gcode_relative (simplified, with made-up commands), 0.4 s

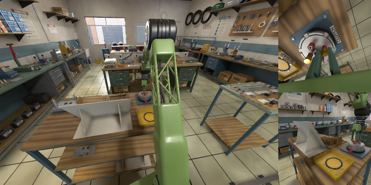R 811 -215 94, 0 0 -100, 87 -49 0, 20. Base. Head -22 32. Camera 23 161 623, 78 -31 -54, -37 -93 0

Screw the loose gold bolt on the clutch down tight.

G91 G1 X-0.3 Y0.0 Z-0.2 A0.0 B0.0 C-35.7 S0.0
